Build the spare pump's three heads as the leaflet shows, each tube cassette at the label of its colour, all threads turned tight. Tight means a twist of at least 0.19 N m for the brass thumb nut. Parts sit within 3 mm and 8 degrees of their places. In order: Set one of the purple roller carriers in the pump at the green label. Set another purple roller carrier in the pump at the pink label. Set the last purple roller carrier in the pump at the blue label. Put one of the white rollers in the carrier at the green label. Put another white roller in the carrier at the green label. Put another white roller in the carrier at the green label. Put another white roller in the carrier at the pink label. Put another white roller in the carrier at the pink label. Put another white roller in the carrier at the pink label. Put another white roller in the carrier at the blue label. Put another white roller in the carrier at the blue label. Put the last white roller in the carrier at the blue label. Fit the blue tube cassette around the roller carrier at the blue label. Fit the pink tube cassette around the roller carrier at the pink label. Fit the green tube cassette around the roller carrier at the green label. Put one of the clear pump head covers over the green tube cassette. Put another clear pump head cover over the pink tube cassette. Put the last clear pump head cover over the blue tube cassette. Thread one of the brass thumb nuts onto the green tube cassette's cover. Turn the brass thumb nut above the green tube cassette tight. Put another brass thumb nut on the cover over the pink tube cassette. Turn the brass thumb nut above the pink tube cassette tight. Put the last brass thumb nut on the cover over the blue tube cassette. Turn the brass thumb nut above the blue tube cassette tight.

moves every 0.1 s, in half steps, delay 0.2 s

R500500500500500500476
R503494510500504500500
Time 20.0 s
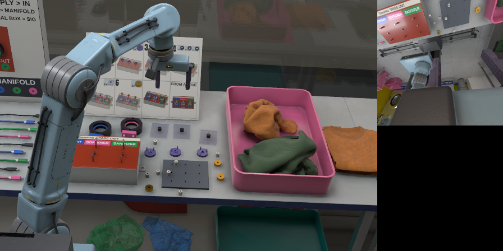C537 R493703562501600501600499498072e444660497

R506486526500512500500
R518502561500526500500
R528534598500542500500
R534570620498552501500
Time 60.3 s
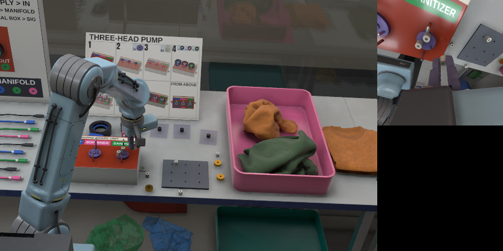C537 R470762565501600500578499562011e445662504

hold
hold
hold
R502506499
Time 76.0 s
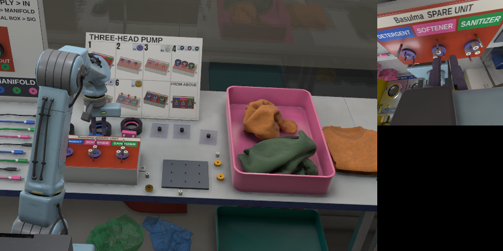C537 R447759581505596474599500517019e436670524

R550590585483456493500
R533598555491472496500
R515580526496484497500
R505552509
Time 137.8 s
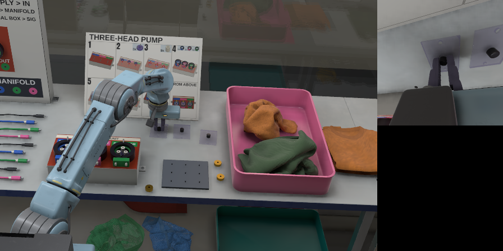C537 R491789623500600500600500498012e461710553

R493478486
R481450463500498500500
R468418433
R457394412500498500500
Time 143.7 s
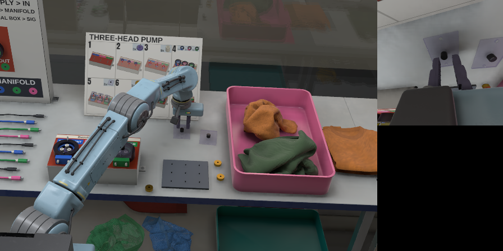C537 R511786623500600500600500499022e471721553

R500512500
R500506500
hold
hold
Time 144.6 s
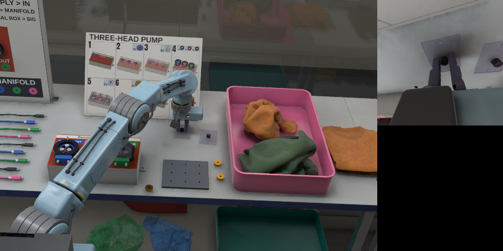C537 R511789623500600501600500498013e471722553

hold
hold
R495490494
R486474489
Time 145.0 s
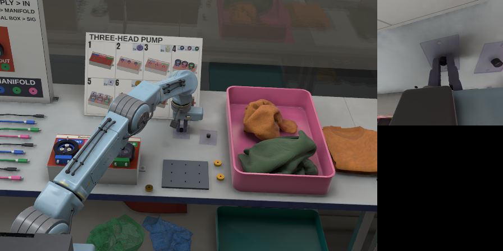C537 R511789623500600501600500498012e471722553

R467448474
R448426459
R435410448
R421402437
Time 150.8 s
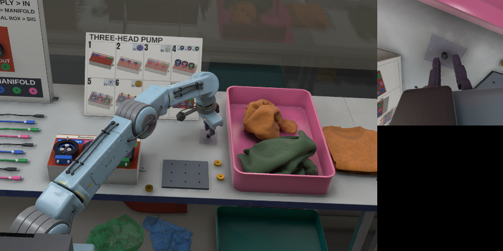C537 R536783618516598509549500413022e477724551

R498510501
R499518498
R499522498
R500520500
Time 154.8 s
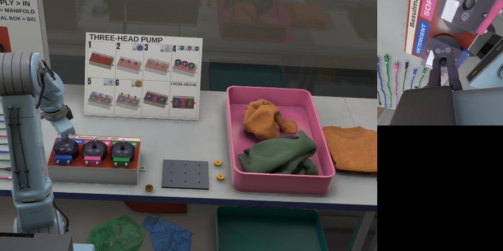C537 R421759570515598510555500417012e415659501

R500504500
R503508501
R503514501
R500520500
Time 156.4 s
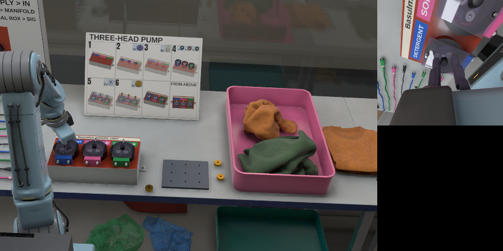C537 R421765570515598510555500417019e414660505

R500498500
R498488501
R500470500
R513462495498484501500
R538466487497458504500
R554476482497442504513
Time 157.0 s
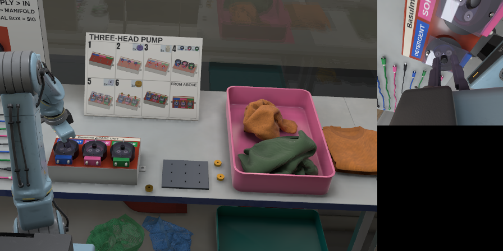C537 R421761570515598510557500418019e416659501

R556488478496438502500
R553498480496440502500
R554502482496438502500
R554500479496438502500
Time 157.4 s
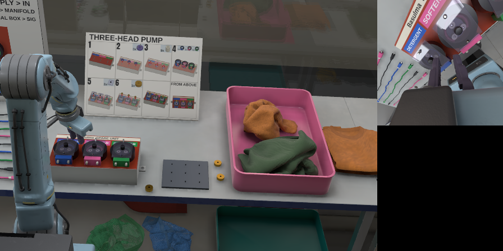C537 R432757566509599513585499448032e422657495

R554500479496438500500
R554500479496438500500
R554500479496438500500
R558500477496436500500
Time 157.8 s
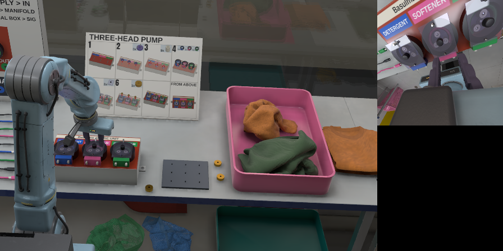C537 R444757561502599512600499492032e427656493

R558500477495434498500
R560502476495432498500
R562506475496432497500
R563512474496430497500
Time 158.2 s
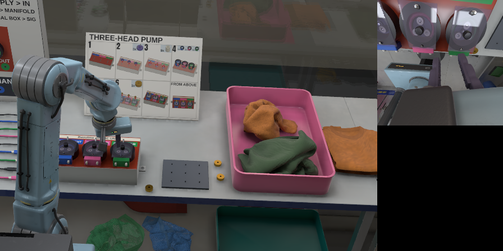C537 R457757556498600508592499540032e432657494

R566520475496428497500
R572544474495422496500
R575564471497418495500
R570580473497424495500
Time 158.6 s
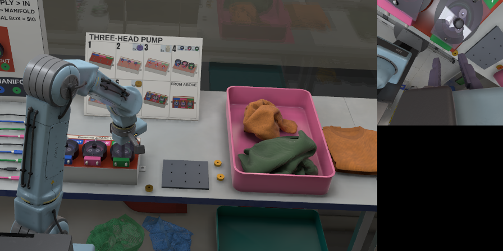C537 R471761551497600503557499582032e439659498

R563592474500432496500
R544584484501452497500
R520556492501478497500
R502526499e507512519
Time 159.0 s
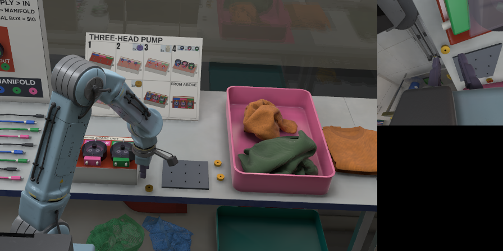C537 R486779545500600500507500600032e454666507

hold
R500502500
hold
hold
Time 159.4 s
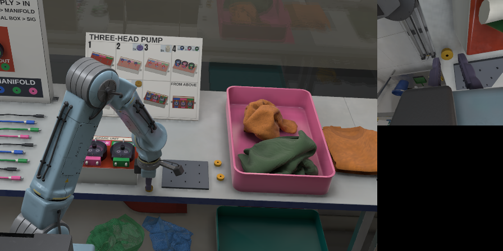C537 R487785545500600501502499600032e455667510

R501504502
R501510502
R500516500
R500518500
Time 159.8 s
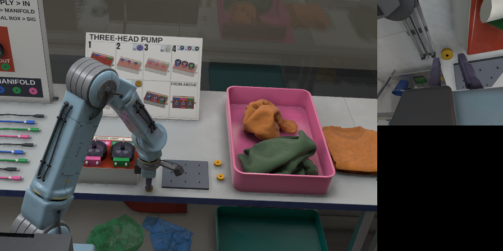C537 R487785545501600501502499600032e456668510

R500516500
R500512500
hold
hold
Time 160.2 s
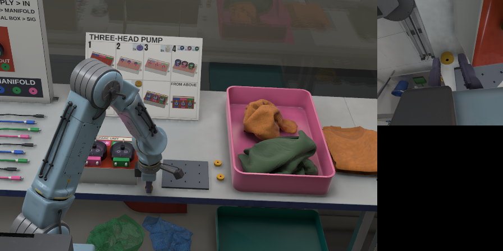C537 R487789545501600501502499600032e458669512

hold
R500500500500500500468
hold
hold
hold
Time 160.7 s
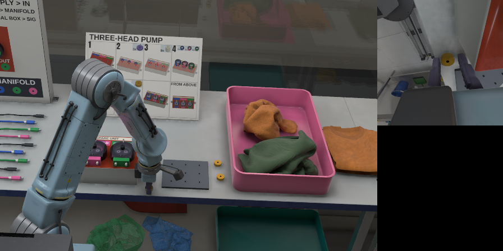C537 R487789545501600501502499600025e458670512

hold
hold
R500490500
R500474500
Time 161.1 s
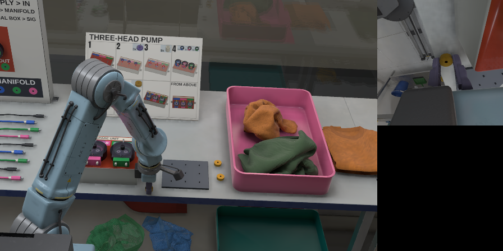C537 R487789545501600501502499600022e458670512

R496442506500496500500
R488406515500488500500
R471378540500470500500
R450372573498444501500
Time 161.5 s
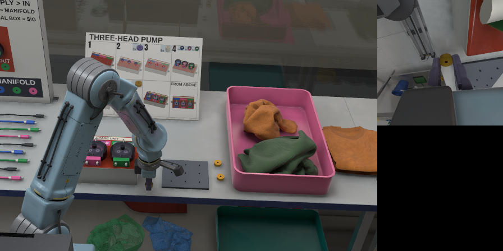C537 R487780546501600501499499600022e451664505

R435404596498428501500
R427458607500422500500
R437502593500434500500
R459520561498456501500
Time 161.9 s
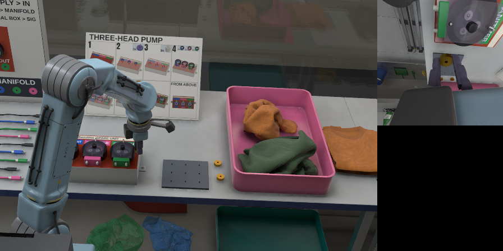C537 R475756562501600501457500590022e443661503

R480518531501476502500
R492510511
R496504502500498500500
hold
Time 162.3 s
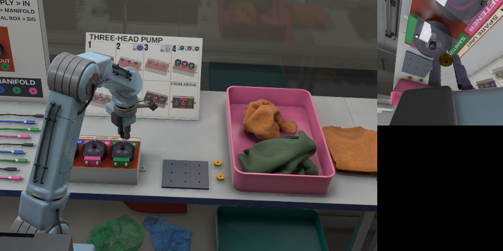C537 R467759574500600501433500574022e445664509

hold
R502504499
R502508499
R502514499
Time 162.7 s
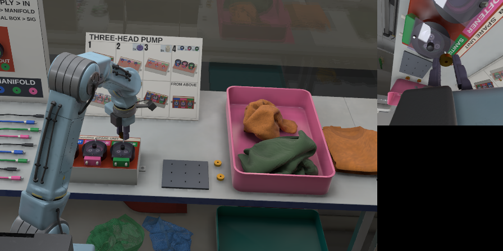C537 R467760574500600500432500574022e445664510

R500516500
R500514500
R500510500
hold
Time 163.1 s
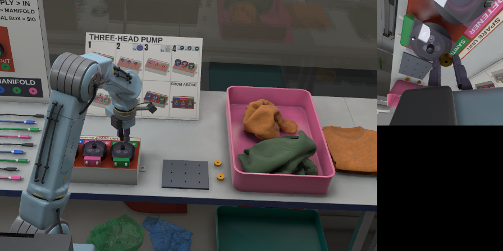C537 R467763574500600500433500574022e446665511

R500502500
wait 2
R496502497500546500500
R491502496500590500500
R489502497500606500500
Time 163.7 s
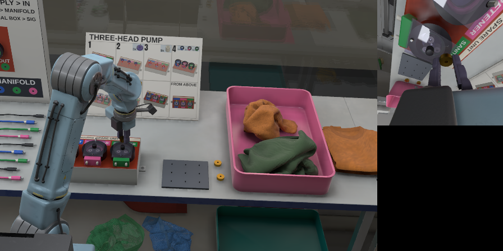C537 R467763574500600500436500577022e445665511

R490502498500610500500e467498510
R489502501500608500500
R490502503500606500500
R491502505500608500500
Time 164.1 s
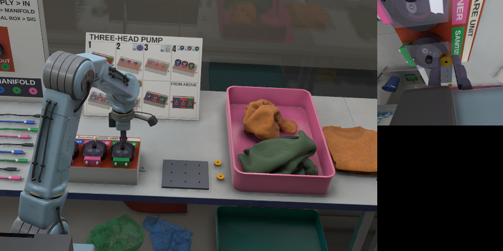C537 R465763573500600501510499600022e439664513

R492502506499608498500
R493502508500610500500
R496502509500608500500
R497502511500608500500
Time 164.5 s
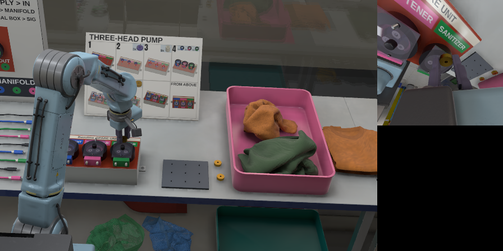C537 R463763574500600501579499561022e433665515

R499502512500610500500
R501502511500612500500
R503502510500614500500
R506502508498612501500
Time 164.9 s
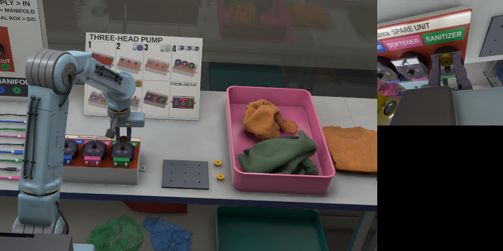C537 R463763576500600501599500483022e428666519

R508502507498614501500e467516528
R510502506500614500500
R511502503500612500500
R510502502500612500500
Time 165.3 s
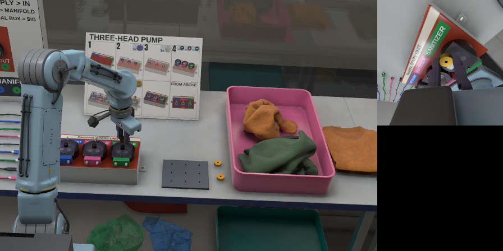C537 R464763578500600501552500414022e422669524

R511502499500612500500
R510502497500612500500
R511502495500614500500
R507502492500614500500e456530532
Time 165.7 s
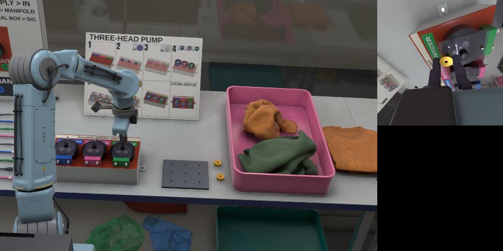C537 R466763579500600501470501405022e415673529

R506502490500614500500
R503502489500612500500
R501502488500612500500
R499502489498612501500
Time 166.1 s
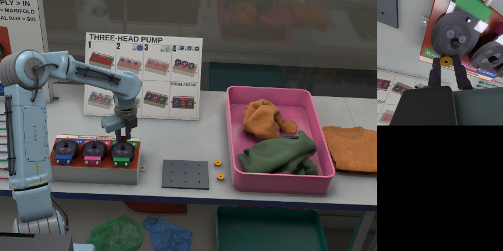C537 R468764577500600501408501461022e405679536

R497502490498610501500
R495502489500610500500
R493502490500612500500
R493502495500588500500
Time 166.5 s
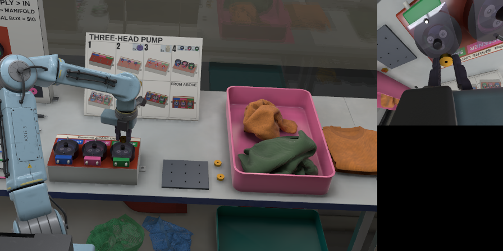C537 R468764575500600500410500543022e396690543

R496502497500542500500
R497502499500510500500
hold
hold
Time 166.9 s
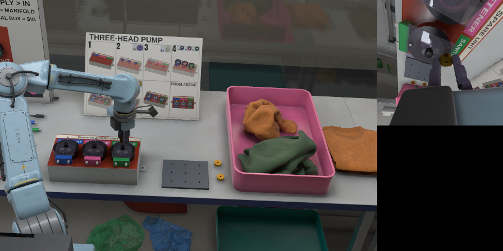C537 R467764574500600501442499582022e391696547

R500502500500500500510
hold
hold
hold
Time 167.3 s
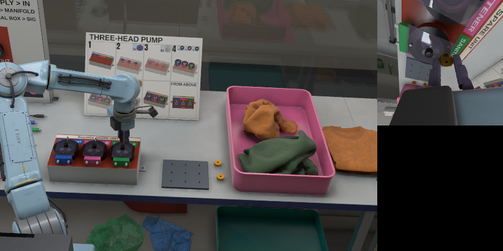C537 R467764574500600501443499582032e391696547

R500496500
R503486496
R505484497500474500500
R508490503500428500500
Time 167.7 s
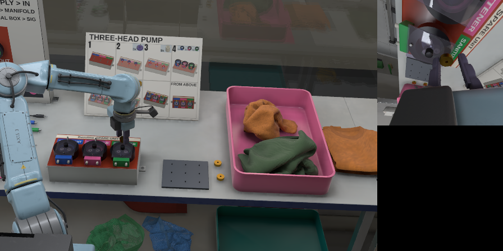C537 R467763573500600501442499582032e392695546

R509498509500396500500
R508500512500388500500
R504500516500386500500
R501498515500386500500
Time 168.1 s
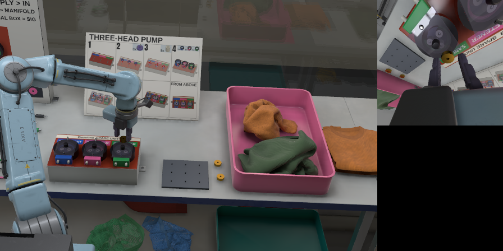C537 R469762575500600500404500527032e400685539

R497500513500388500500
R493500513500386500500
R491498513500388500500
R489498510500386500500
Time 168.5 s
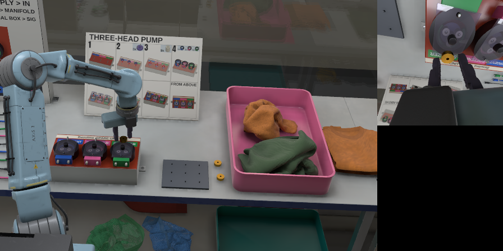C537 R468762578500600500417501445032e410676532

R489500505500390500500
R486502503500390500500e528482479
R485500501498390501500
R486500498498388501500
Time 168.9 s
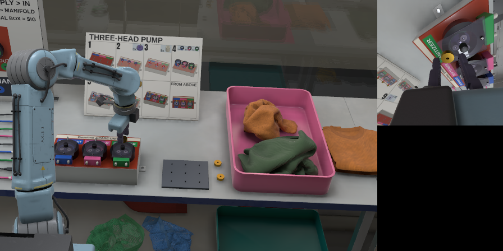C537 R466761579501600501489501401032e417671526

R488500495500388500500
R487500493500386500500
R488500490500386500500
R492500488500386500500
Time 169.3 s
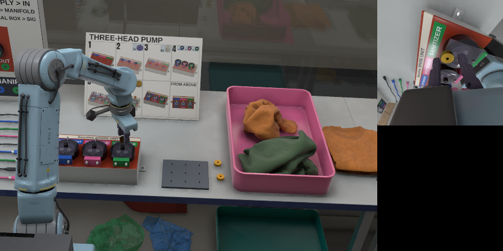C537 R463761579501600501568500426032e424667521

R495500487500390500500
R497500486500392500500
R501500484500390500500
R504500487500392500500
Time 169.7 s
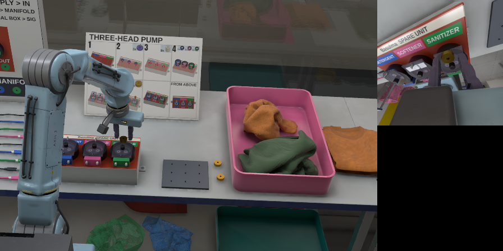C537 R461761576501600501600499502032e430665516

R506500490500394500500
R508500489500396500500e517498489
R511500490500396500500
R512500494500398500500
